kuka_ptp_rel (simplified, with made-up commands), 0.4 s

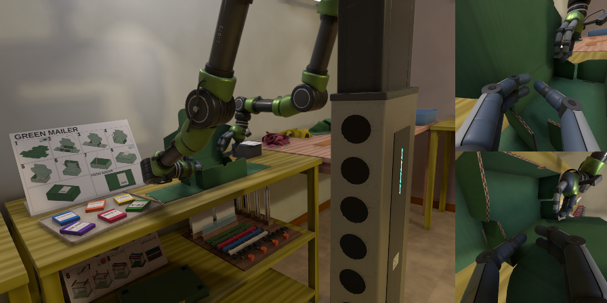R joints 5 11 80 14 -91 -89, 544 -119 98, 8 81 -58, 5 58 81, 13, tips 0 -16 146, 12 14 146, -12 14 146. L joints 7 15 45 74 -94 -41, 552 46 87, 56 -83 -6, -81 -53 -24, 5, tips 0 13 147, 12 -9 147, -12 -9 147. Torso joints 755. Base. Camera -368 765 373, 69 -69 -21, -72 -70 -7

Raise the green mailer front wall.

R: PTP_REL {A1 -0.04, A2 -0.33, A3 5.18, A4 0.03, A5 -4.66, A6 1.30}
R: GRIP(35.7)
R: SET_thumb({thumb_x 0.0, thumb_y 0.8, thumb_z -1.1})
L: PTP_REL {A1 -0.05, A2 -0.05, A3 0.03, A4 0.03, A5 0.04, A6 -0.02}
L: GRIP(6.7)
L: SET_thumb({thumb_x 0.0, thumb_y 1.0, thumb_z -0.1})
